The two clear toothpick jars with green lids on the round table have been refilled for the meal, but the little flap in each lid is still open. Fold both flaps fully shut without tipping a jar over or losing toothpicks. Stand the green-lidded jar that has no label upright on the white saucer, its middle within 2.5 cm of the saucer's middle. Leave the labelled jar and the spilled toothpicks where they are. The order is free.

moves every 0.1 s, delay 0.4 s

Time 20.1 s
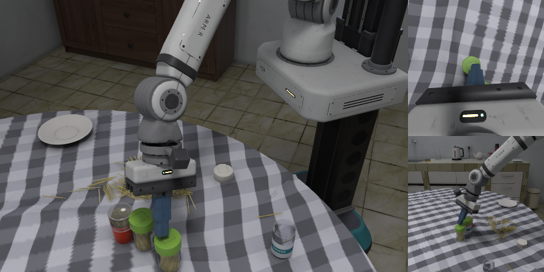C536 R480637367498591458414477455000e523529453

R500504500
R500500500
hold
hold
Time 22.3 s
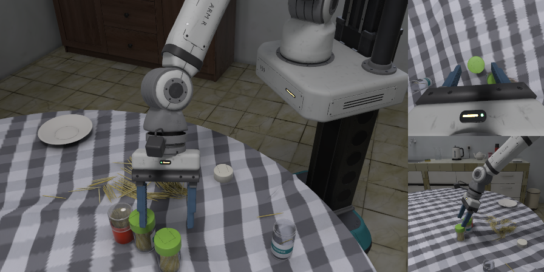C536 R482634369498589454400498501070e525524456

R500518495502499499500
R501516497
R501514497
R500510498
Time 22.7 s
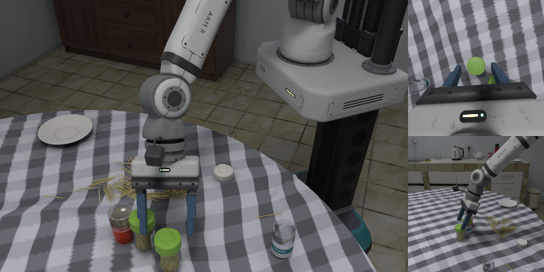C536 R482638367499590456400499500070e524527454

R500507499
R500504499
hold
R500500500
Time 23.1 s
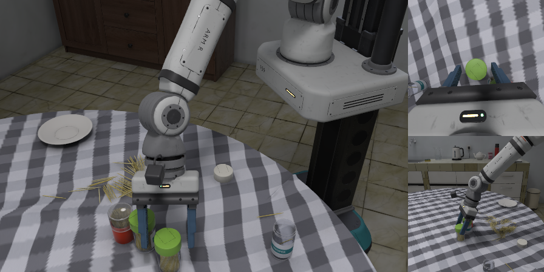C536 R482645366500590457400500499070e522533450

R500500501500500500472
hold
hold
hold
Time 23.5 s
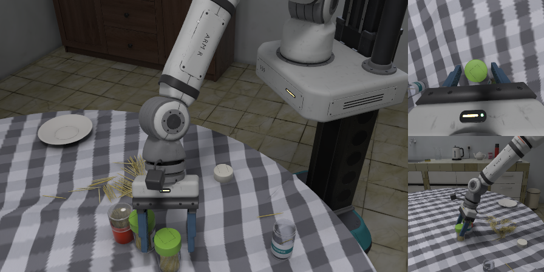C536 R482646365500590457400500499070e522534450

hold
hold
R500499500
R500495500500500500494
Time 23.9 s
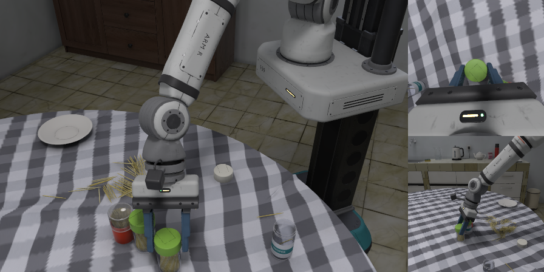C536 R482646366500590457400500499047e522534450

R500490500
R500484500
R500480500
R500478500
R500480500
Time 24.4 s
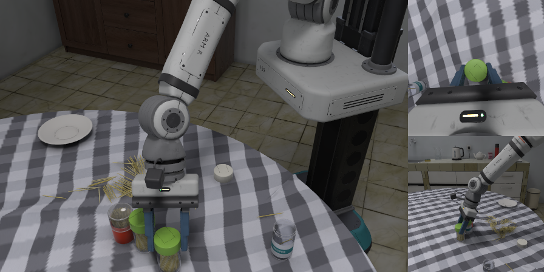C536 R482644366500590457400500499047e522533451

R500487500
hold
hold
R500490500499499500500
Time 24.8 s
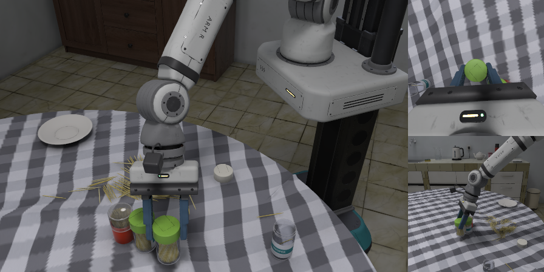C536 R482637366500590457400500499047e524529452

R499478502499498500500
R497464505499497500500
R494460510
R484470522500502500500
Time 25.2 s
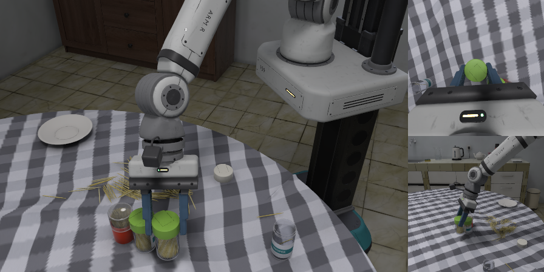C536 R482635366501590457400500499047e524528453

R474486536501506500500
R469498544500510500500
R468502546500513500500
R468503546500514500500
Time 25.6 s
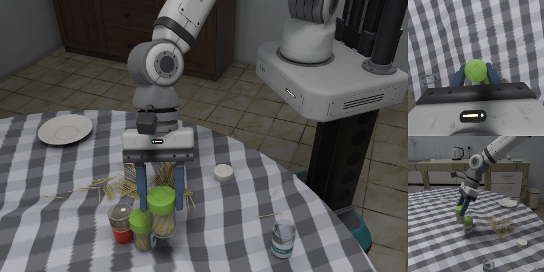C536 R480620369501590456400500496047e526521458

R467504545501514500500
R467504546501514500500
R468504546501514500500
R468503546500514500500
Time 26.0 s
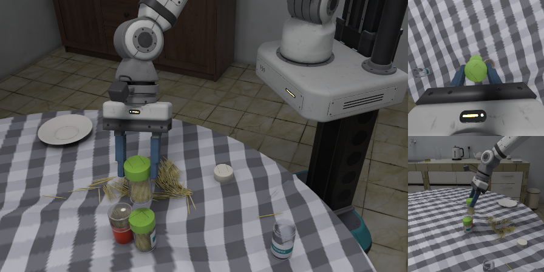C536 R467619387495590456401500512047e522515468

R468504545500514500500
R468504545500513501500
R468503546501512501500
R468503546501512500500
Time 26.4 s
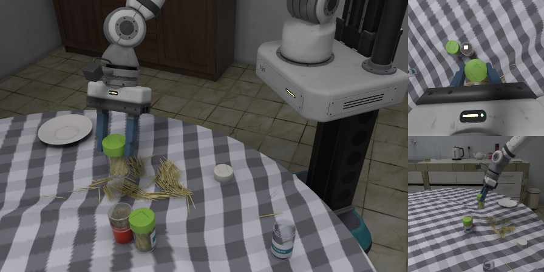C536 R454621406487590459405501532047e518512476

R468503546500512500500
R468504546500512500500
R469504546500512500500
R468504545501511500500
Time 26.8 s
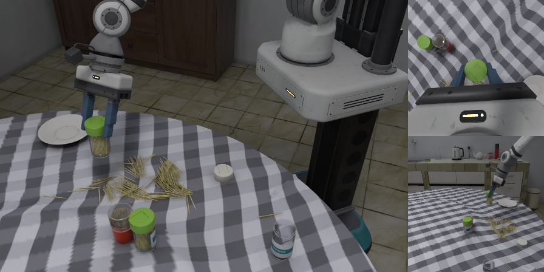C536 R438623427478590462414500551047e512511486

R468504545501510500500
R468503546500509500500
R469504546500509500500
R469508545500508501500
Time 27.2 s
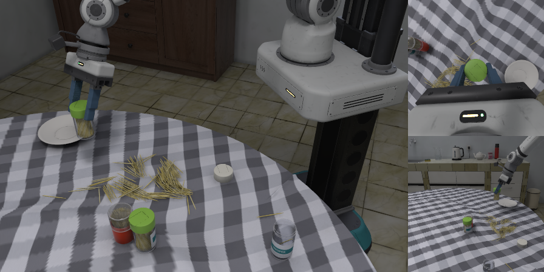C536 R425625446473590466423501564047e506512494

R470513543500508501500
R472522540500509500500
R475531535501510500500
R482538526501509500500
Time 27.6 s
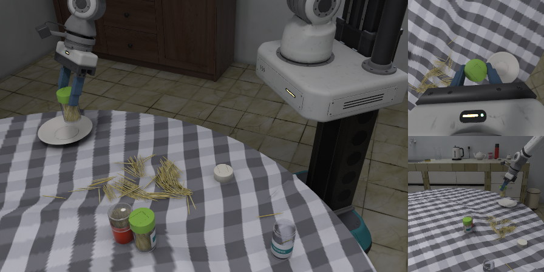C536 R411627465469590470432501573047e499516503

R487539519500508501500
R492531512500506501500
R496520507500504500500
R499509503500502500500
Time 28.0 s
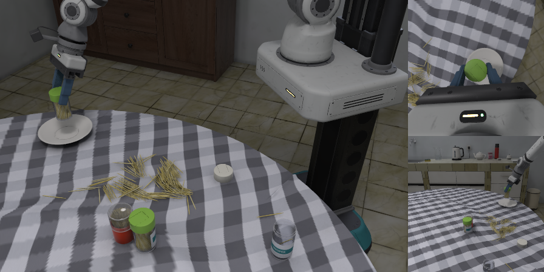C536 R401637479466590474441501581047e493523507

hold
hold
hold
hold
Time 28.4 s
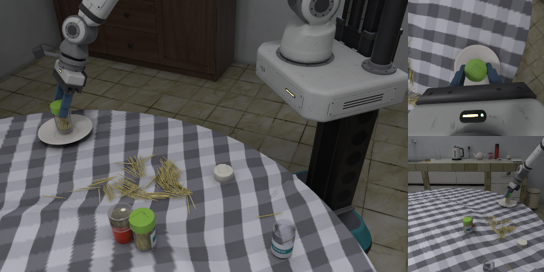C536 R398648484464590477447501585047e486532508

hold
R500499499
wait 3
R501501500
R500503499
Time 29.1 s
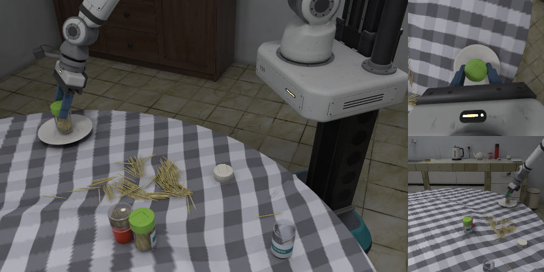C536 R398649483463590477448501585047e486532508

R500504499
R500505499
R500504499
R500503500
R500503500
R500503500
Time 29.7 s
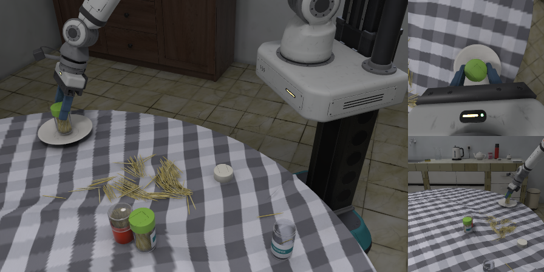C536 R398650483463590477448501585047e486533508

R500500500
hold
hold
hold
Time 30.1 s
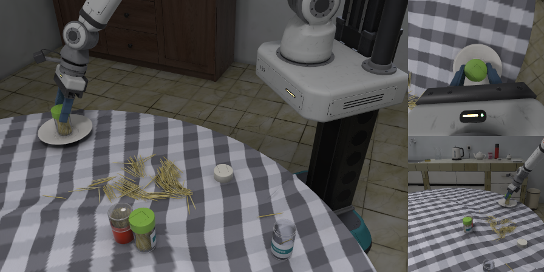C536 R398651483463590477448501585047e485534508

hold
hold
R500500500500500500528
hold
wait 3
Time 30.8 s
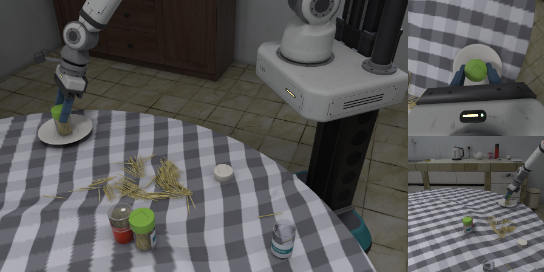C536 R398651483463590477448501585047e485534508

hold
hold
R502494501
R505485503
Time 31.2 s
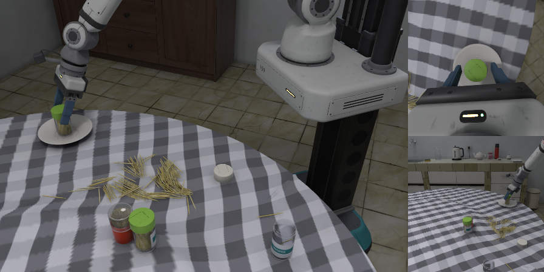C536 R398652483463590477448501585075e485534508

R508474505
R511465507
R512459507
R512457507
R511461506
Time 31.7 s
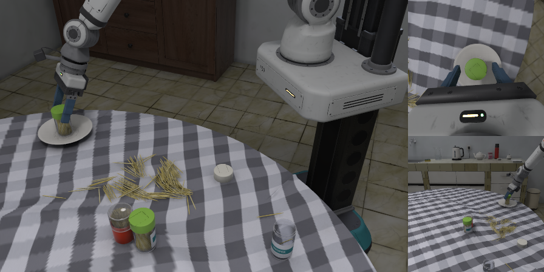C536 R399649483463590477448501585075e486532508

R508468505
R505479503
R502491502
hold
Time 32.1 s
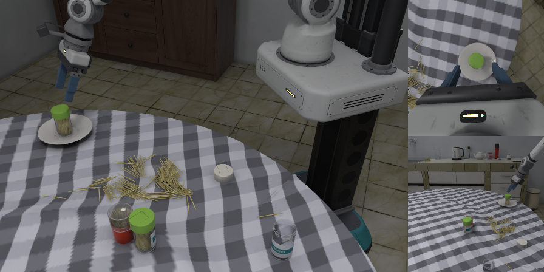C536 R404633486463590477448501585075e495520511

R500500500
hold
hold
hold
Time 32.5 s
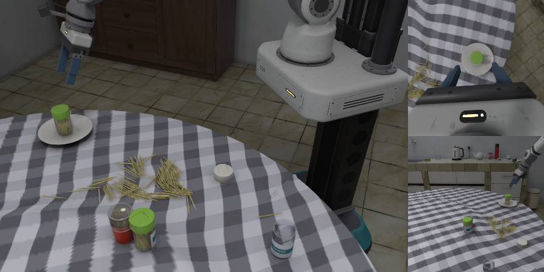C536 R406623488463590477448500585075e500514512

hold
hold
hold
hold
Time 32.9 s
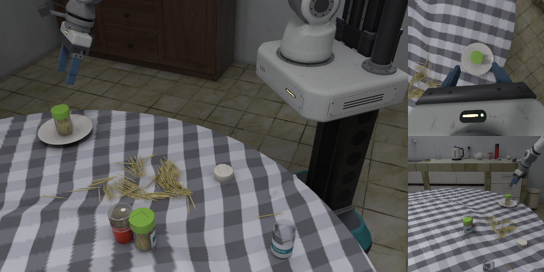C536 R406623488463590477448501585075e500514512

hold
hold
hold
hold
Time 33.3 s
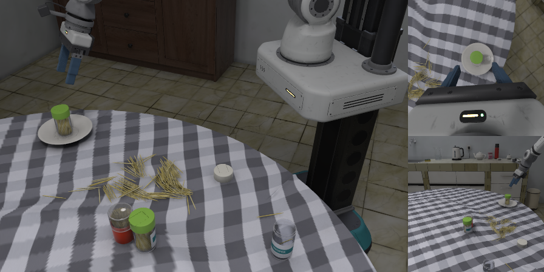C536 R406623488463590477448501585075e500514512

hold
hold
hold
hold
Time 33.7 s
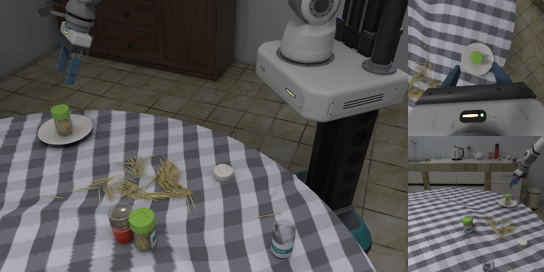C536 R406623488463590477448501585075e500514512

done
